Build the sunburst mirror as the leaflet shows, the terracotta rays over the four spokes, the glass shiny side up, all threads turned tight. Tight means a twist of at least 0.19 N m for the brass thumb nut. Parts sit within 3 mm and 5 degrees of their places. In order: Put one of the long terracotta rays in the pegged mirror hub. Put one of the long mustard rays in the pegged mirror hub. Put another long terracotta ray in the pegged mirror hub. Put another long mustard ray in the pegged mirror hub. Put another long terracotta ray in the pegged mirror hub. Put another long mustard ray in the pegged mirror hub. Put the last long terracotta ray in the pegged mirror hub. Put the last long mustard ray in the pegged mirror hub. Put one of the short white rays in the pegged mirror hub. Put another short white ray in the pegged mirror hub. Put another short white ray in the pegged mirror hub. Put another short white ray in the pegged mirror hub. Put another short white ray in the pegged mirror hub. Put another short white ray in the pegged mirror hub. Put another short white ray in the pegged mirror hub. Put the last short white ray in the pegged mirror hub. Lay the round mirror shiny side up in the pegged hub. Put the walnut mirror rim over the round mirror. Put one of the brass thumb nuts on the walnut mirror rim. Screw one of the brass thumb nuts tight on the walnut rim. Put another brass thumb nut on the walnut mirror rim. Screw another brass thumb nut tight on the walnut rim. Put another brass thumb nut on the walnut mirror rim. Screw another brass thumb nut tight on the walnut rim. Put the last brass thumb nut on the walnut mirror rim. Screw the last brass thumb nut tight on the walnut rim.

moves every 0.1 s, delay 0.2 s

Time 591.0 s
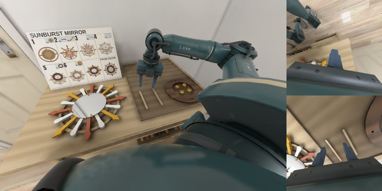C546 R513585348491600500600509502054e591541334 L405575261495600503403495523000e384513189 E463546

R546510504501488496500 L492498481498497499500
R532509503500493498500 L496499491
R520507501
R511505501
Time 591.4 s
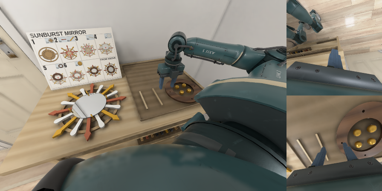C546 R538588350499600500596501528054e607540320 L400573247500600500401500513000e385524173 E463546

R505503501
hold
hold
R500500500
